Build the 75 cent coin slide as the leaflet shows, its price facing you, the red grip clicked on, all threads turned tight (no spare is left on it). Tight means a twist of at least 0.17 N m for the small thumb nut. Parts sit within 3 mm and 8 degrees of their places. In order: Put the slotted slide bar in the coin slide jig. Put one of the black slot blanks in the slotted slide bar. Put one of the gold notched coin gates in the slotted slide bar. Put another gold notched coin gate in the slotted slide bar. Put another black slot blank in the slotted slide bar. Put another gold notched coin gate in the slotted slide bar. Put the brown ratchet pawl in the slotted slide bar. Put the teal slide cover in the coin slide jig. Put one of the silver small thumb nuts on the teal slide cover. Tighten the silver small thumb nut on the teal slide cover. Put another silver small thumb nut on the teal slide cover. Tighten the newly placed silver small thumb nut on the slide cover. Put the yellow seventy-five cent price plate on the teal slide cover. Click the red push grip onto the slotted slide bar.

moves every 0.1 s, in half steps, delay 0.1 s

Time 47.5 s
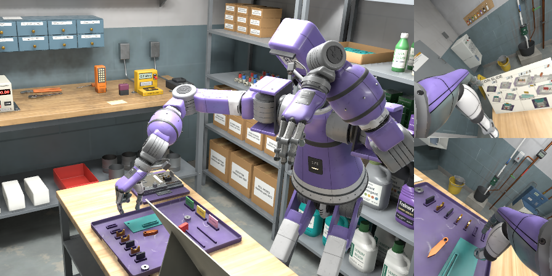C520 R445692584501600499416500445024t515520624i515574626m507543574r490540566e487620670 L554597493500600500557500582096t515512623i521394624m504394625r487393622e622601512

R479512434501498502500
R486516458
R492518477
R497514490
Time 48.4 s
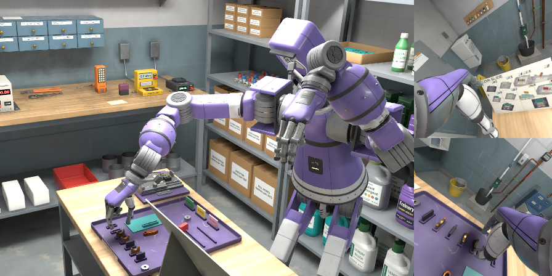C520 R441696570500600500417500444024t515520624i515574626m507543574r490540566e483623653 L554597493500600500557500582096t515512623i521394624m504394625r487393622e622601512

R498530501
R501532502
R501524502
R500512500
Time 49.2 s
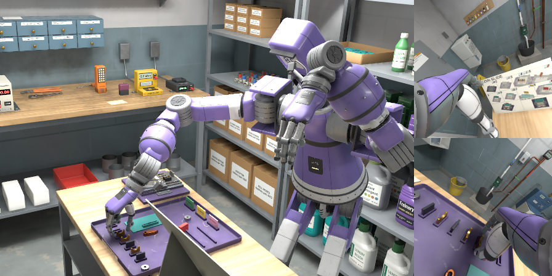C520 R441702571500600500417500444024t515520624i515574626m507543574r490540566e483626651 L554597493500600500557500582096t515512623i521394624m504394625r487393622e622601512

Rt500505500i500494500
Rt500504500i500494500
Rt500504500i500494500
Rt500504500i500494500
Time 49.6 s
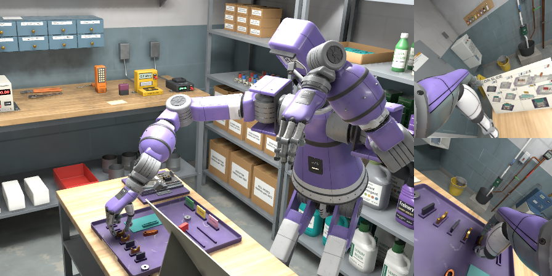C520 R441702571500600500417500444015t515525624i515566626m507543574r490540566e483626651 L554597493500600500557500582096t515512623i521394624m504394625r487393622e622601512

Rt500503499i500495498
Rt501511497i502488496m500500498r500500498
Rt502519494i503481493m500500497r500500497
Rt502522493i503480493m500500497r500500497
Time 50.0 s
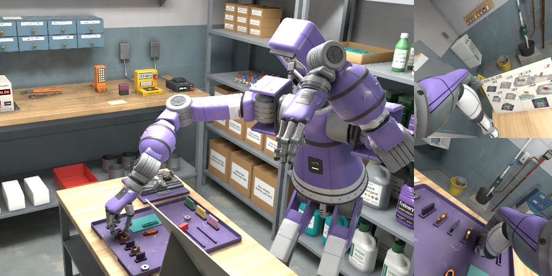C520 R441702571500600500417499444013t515526624i516564625m507544573r490540565e483626651 L554597493500600500557500582096t515512623i521394624m504394625r487393622e622601512

Rm500500497r500500497
Rm500500497r500500497
Ri504479493m500500497r500500497
Rm500500497r500500497
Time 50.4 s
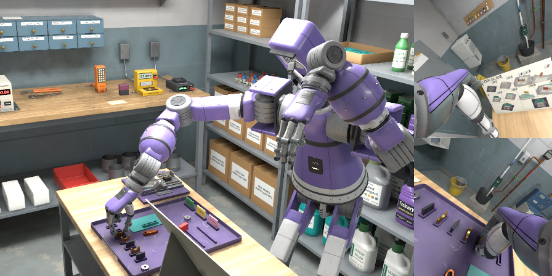C520 R441702571500600500417500444012t515527624i515564625m507544569r490540561e483626651 L554597493500600500557500582096t515512623i521394624m504394625r487393622e622601512

hold
R500498500t502520494m500500497r500501498
R500484500
R500468504m500500497r500501498
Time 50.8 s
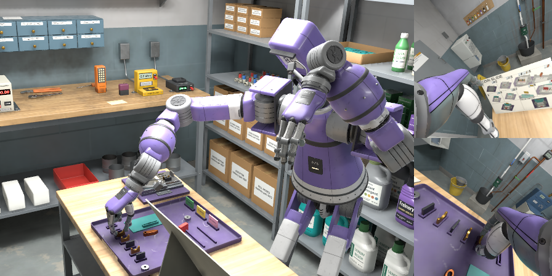C520 R441701571500600500417499444012t515527624i517564626m507544565r490541558e483625651 L554597493500600500557500582096t515512623i521394624m504394625r487393622e622601512

R505448522
R514438545501500497500
R520446578503502496500t503520494m500501499r500502499
R527466602502502495500
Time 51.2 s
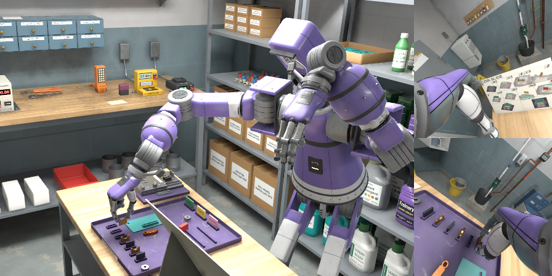C520 R443690579501600500417500445012t515527624i517564626m507544563r490542556e485621663 L554597493500600500557500582096t515512623i521394624m504394625r487393622e622601512

R531482618503502494500
R532490619
R532494619504502495500
R531494618504502495500e560484592
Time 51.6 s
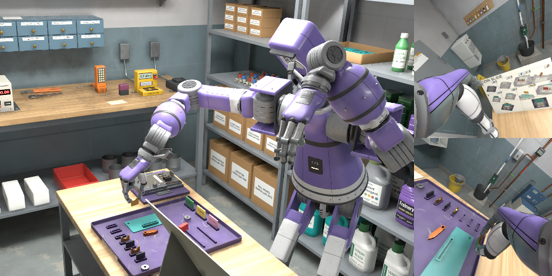C520 R450687604503600502416504446012t515527624i517564626m507545563r490544555e495617684 L554597493500600500557500582096t515512623i521394624m504394625r487393622e622601512

R532494619503502494500e570488589
R533494621503502494500
R533494617503502494500
R533496617503502494500
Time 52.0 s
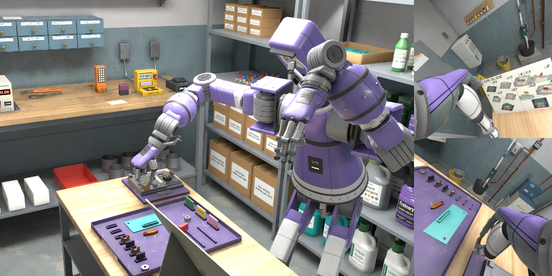C520 R457686629507600504415508447012t515527624i517564626m507545563r490544555e511614702 L554597493500600500557500582096t515512623i521394624m504394625r487393622e622601512

R530494616502502495500e588478559
R531494618504502495500e591480552
R531496613504502495500e584478540
R529500605e573476528
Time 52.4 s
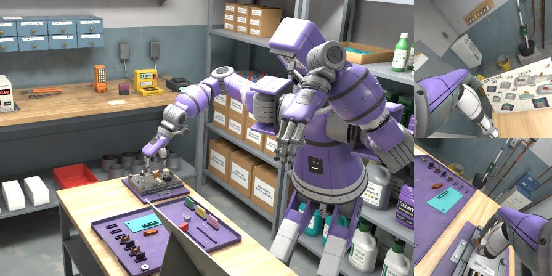C520 R463685653510599506415511448012t515527624i517564626m507545563r490544555e529609713 L554597493500600500557500582096t515512623i521394624m504394625r487393622e622601512

R523512590502502495500t504520494e557484521
R516522566
R509530536
R502530512502500499500
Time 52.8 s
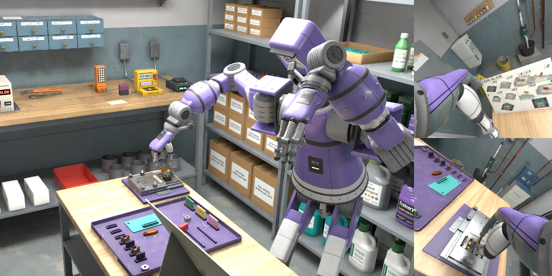C520 R467688667512599506415513449013t517527624i517564626m507545563r490544555e537607716 L554597493500600500557500582096t515512623i521394624m504394625r487393622e622601512

R501520502
hold
hold
hold
hold
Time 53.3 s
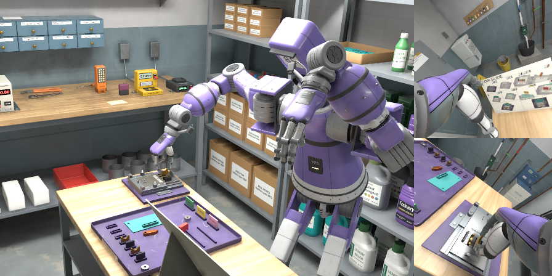C520 R467691667512599507415514449013t517527624i517564626m507545563r490544555e537608715 L554597493500600500557500582096t515512623i521394624m504394625r487393622e622601512

R497508499
R497514499500498500500
R497516499
R500512500
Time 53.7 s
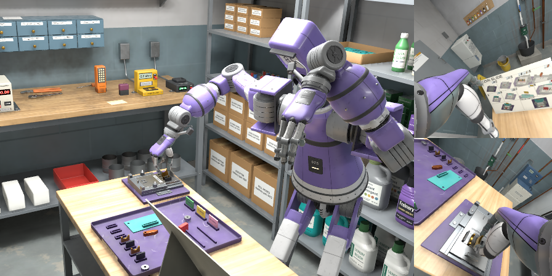C520 R467693667512599507415514448013t517527624i517564626m507545563r490544555e535608715 L554597493500600500557500582096t515512623i521394624m504394625r487393622e622601512

R501506497
hold
R498502501
R496502505
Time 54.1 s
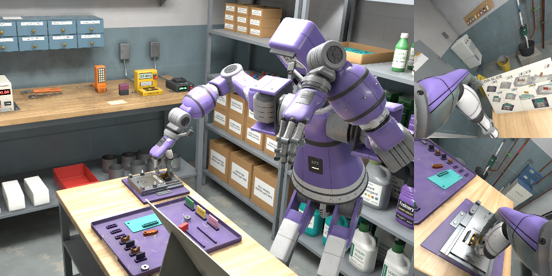C520 R467694667512599507415514449013t517527624i517564626m507545563r490544555e535608715 L554597493500600500557500582096t515512623i521394624m504394625r487393622e622601512

R497500502
R496500497
R499502498498500505500
R503506501496500509500
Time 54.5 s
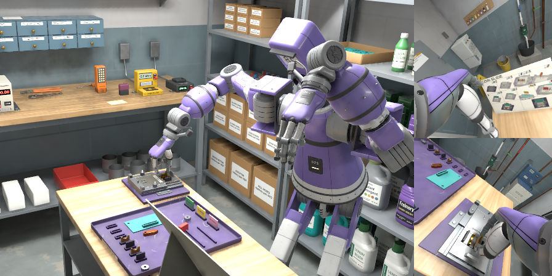C520 R466695667511599507415513449013t517527624i517564625m507545563r490544555e535609715 L554597493500600500557500582096t515512623i521394624m504394625r487393622e622601512

R505506502493500513500e525516509
R504504503492500511500
R503504501495500507500
hold
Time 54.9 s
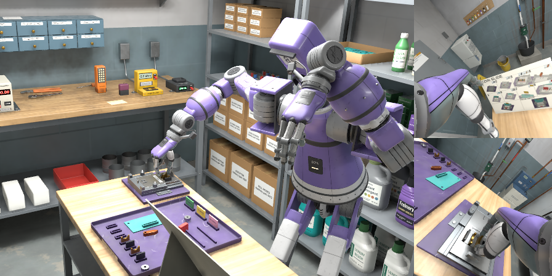C520 R467695667504600502415505448013t517527624i517564625m507545563r490544555e539611716 L554597493500600500557500582096t515512623i521394624m504394625r487393622e622601512

hold
hold
R501502502497500504500
R504506503495500507500t500516496i501485495
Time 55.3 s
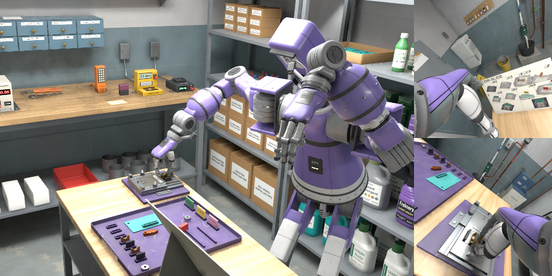C520 R467696667503600502415503448013t517527624i517564626m507545563r490544555e540611717 L554597493500600500557500582096t515512623i521394624m504394625r487393622e622601512

Rt500505499i500495499
R500502500t500499500i500501500
R497500499t501499500i501501500
R497498499t501498500i501501500
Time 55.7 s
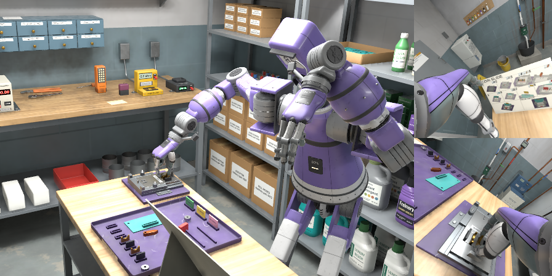C520 R467696667500600500415500448015t517525624i517566626m507545563r490544555e541612717 L554597493500600500557500582096t515512623i521394624m504394625r487393622e622601512

R499496498t500498500i500502500
R499496498t500496500i500506500m500500502r500499502
R500498500t499496500i499505500m500499506r500499505
Rt499498500m500498507r500499505
